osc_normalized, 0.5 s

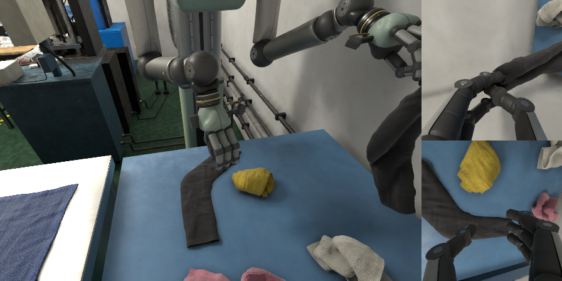R 525 -126 981, 37 6 -93, 92 14 37, 50, tips 0 -35 145, 23 32 146, 0 33 147, -23 33 146. L 671 236 1225, 95 -5 -31, -30 20 -93, 0, tips 0 -2 141, 23 8 141, 0 -15 149, -23 11 141. Base. Camera 923 -273 1378, -75 23 -62, 31 95 -2

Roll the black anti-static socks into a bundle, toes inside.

[0.000, 0.002, 0.000, 0.000, 0.000, 0.000, 0.21, 0.000, 0.000, 0.000, 0.000, 0.000, 0.000, 0.000, 0.000, 0.000, 0.000, 0.000, 0.000, 0.061, -0.127, 0.416, -0.251, -0.256, -0.021, 0.99, 0.000, 0.000, 0.000, 0.000, 0.000, 0.000, 0.000, 0.000, 0.000, 0.000, 0.000, 0.000, 0.000, 0.000, 0.000]
